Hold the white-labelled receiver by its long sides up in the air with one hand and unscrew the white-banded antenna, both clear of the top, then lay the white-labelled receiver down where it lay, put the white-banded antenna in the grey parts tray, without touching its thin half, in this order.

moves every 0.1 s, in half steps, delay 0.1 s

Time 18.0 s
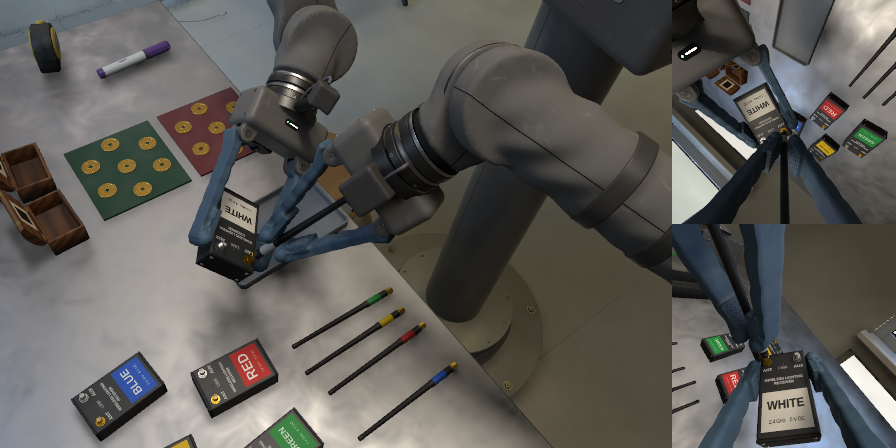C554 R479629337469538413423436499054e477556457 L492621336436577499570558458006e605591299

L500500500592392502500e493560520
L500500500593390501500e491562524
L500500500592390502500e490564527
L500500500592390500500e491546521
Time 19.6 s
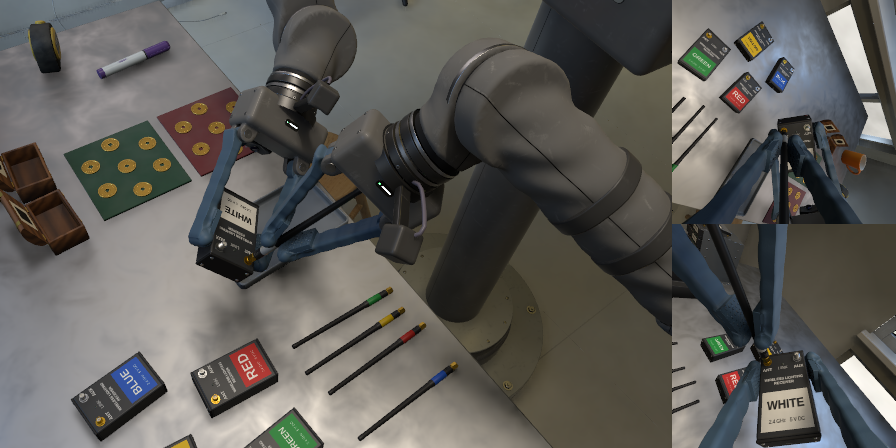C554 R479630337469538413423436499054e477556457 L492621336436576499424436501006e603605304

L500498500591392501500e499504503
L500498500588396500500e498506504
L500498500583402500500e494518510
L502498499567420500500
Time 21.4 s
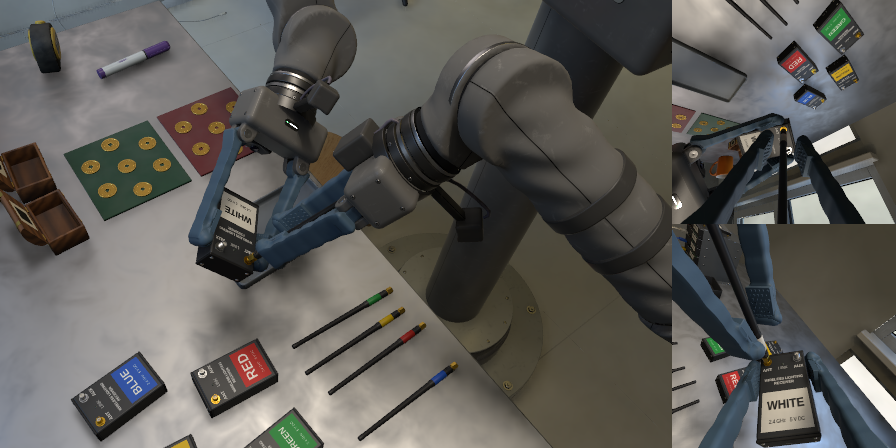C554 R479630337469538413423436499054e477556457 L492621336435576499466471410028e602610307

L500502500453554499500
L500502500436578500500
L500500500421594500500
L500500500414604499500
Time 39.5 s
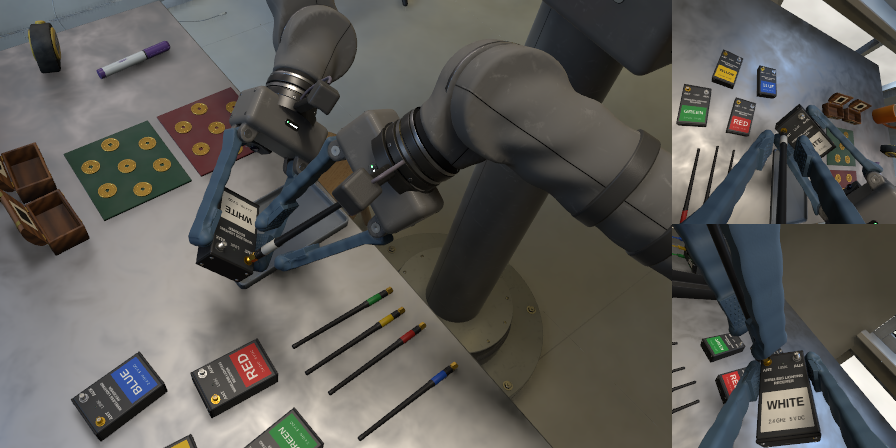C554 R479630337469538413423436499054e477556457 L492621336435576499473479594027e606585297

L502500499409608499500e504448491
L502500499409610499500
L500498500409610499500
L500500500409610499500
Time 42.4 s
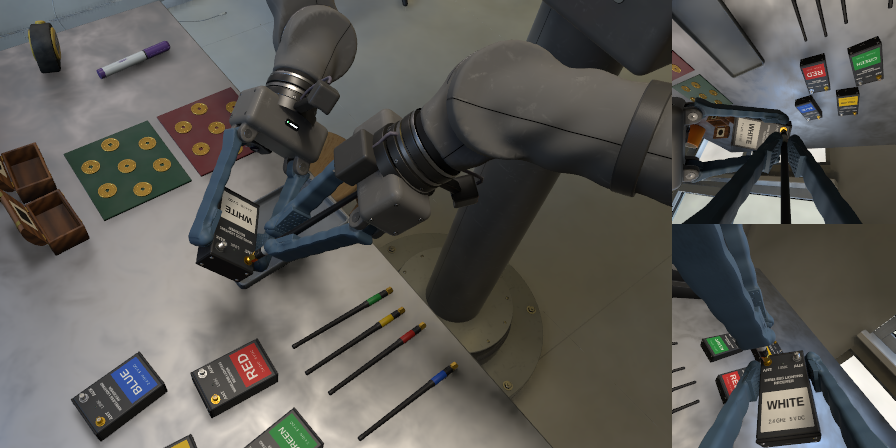C554 R479630337469538413423436499054e477556457 L492621336435576499506504400006e605553297

L500500500547446501500e504518495
L500500500564424500500
L500500500579406500500
L500500500588396500500
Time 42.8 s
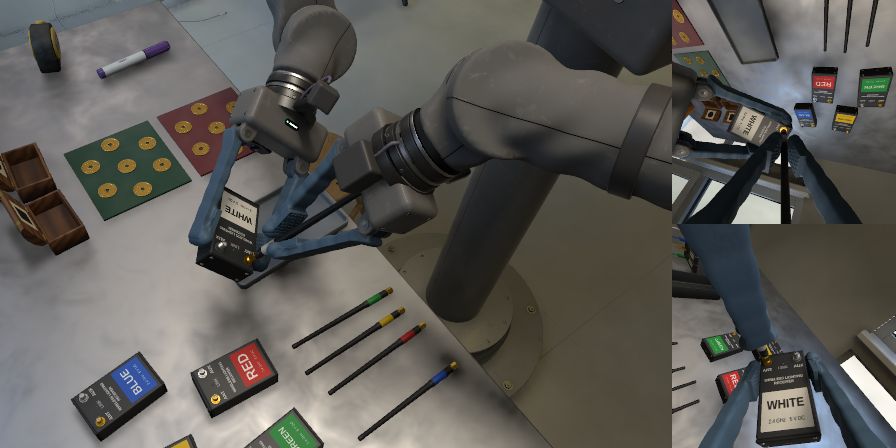C554 R479629337469538413423436499054e477556458 L492621336436577499544536418006e605557296

L500500500591392501500
L500500500592390502500
L500500500592390502500
L501500502592390502500
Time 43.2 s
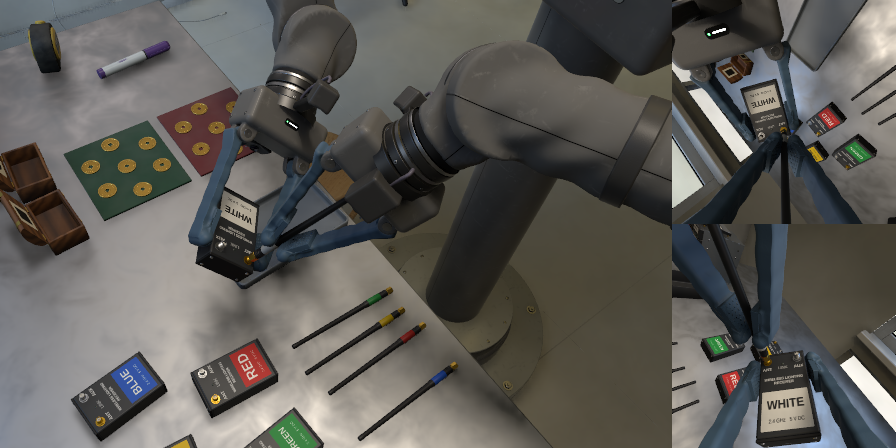C554 R479629337469538413423436499054e477556458 L492621336436577499576564489006e606565296

L501498502592392502500
L500498500592392502500e503538501
L500498500592392502500
L500500500593390501500
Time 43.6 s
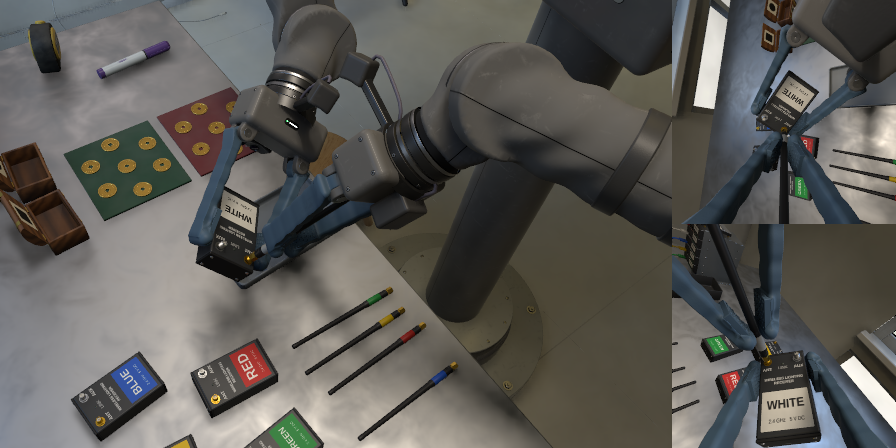C554 R479629337469538413423436499054e477556458 L492621336436577499561552560006e607573296

L500500500593390501500
L498500501591390501500
L498498501591392501500
L498498501591392501500
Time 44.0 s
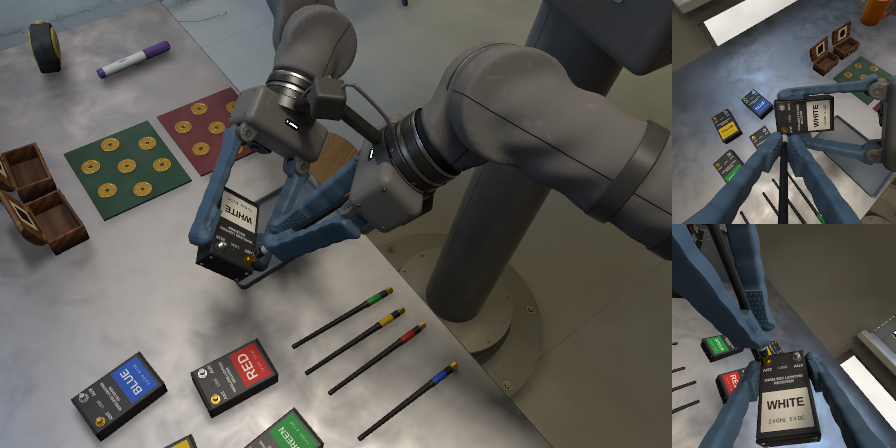C554 R479629337469538413423436499054e477556458 L492621336436577499496498600006e606581296

L500498500592390502500
L500500500592390502500e499544510
L500500500591390501500
L500500500592392500500
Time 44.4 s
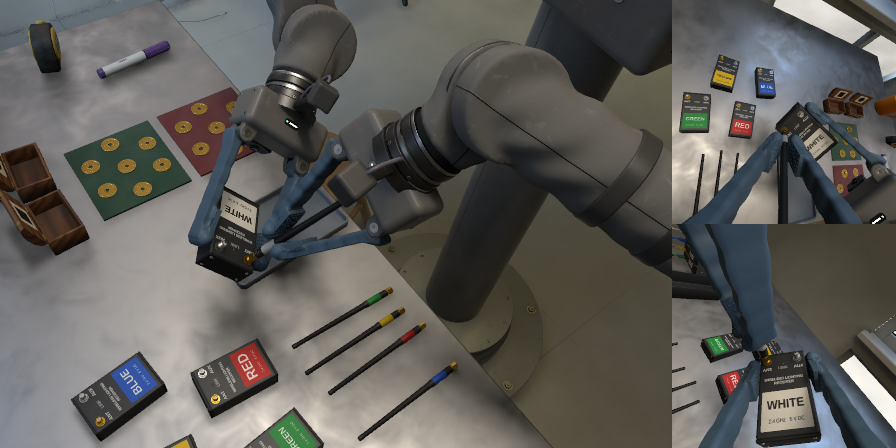C554 R479629337469538413423436499054e477556457 L492621336435576499445454569006e606589298

L500498500592392500500
L500498500593390501500
L500498500591390501500
L500500500591392501500
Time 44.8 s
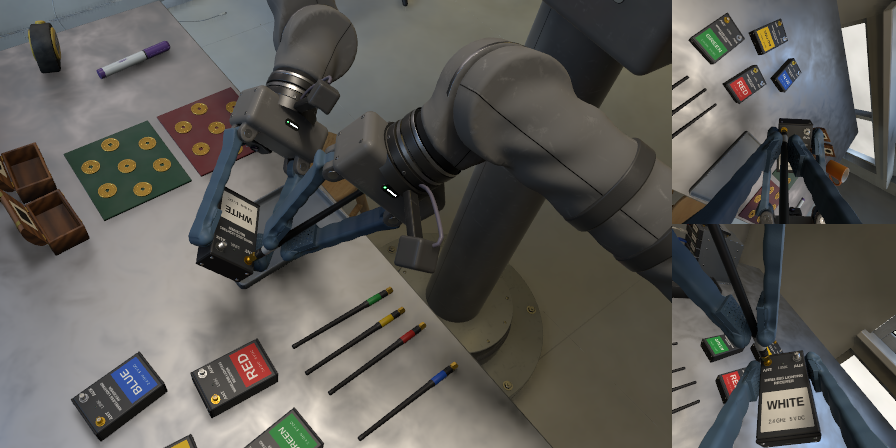C554 R479629337469538413423436499054e477555457 L492621336436577499424436490006e605598301

L500498500588396500500
L502498499583402500500
L502498499567420500500
L503498501547442501500
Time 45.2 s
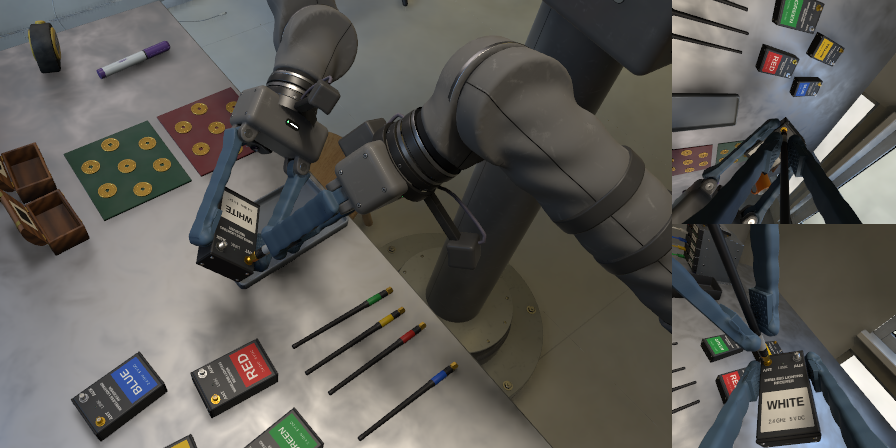C554 R479629337469538413423436499054e477555457 L492621336436577500453460421006e603608306

L503498501526468501500
hold
hold
L500498500
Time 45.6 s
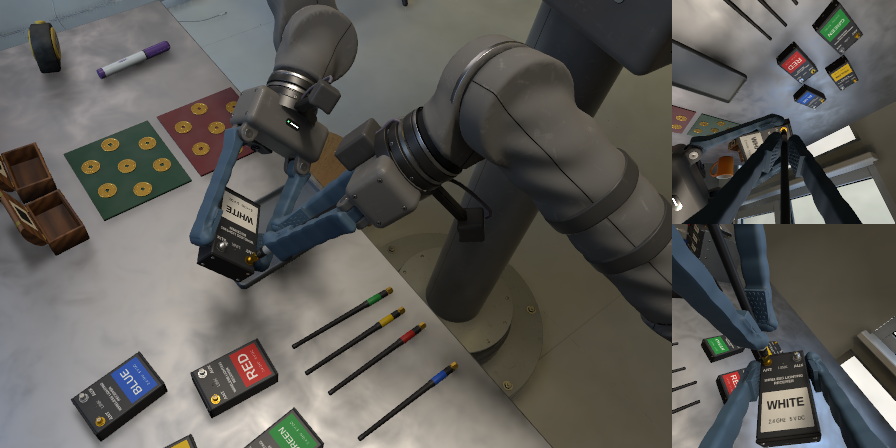C554 R479629337469538413423436499054e477556457 L492621336436576499470474408006e602610307

hold
L500498500500500500521
hold
hold
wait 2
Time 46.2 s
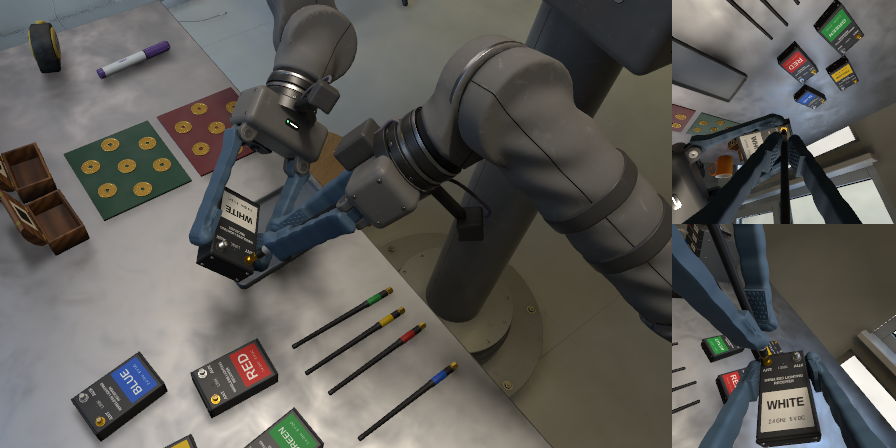C554 R479630337469538413423436499054e477556458 L492621336435576499471474408022e602610307

hold
L501500502498502501500
L500500500495510503500
L500500500487522505500
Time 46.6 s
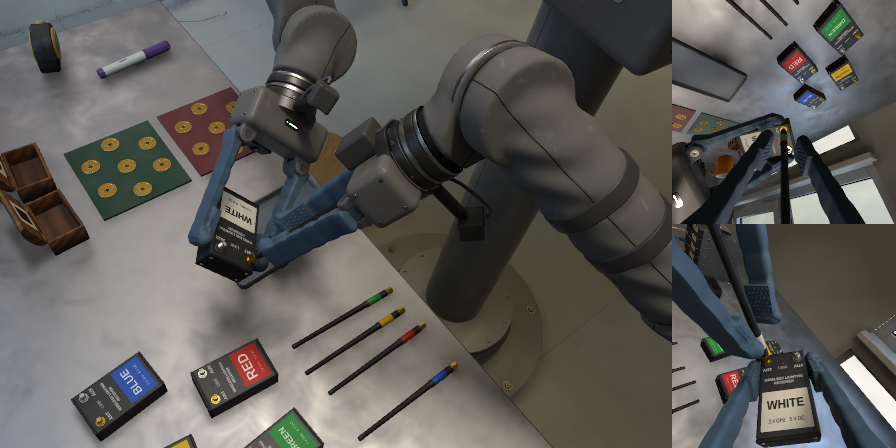C554 R479630337469538413423436499054e477556457 L492621336435576499469473409028e602610307

L500502500477542511500
L498502501468558516500
L500504500463572519500
L497502499460580519500
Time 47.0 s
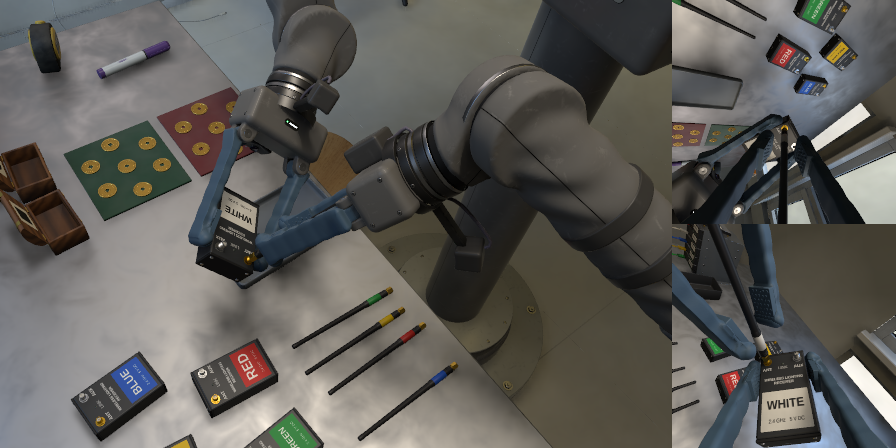C554 R479630337469538413423436499054e477556458 L492621336430571510443453433028e609610306

L499502498459584517500
L497500499460588514500
L499500498462588510500
L499500498464588505500
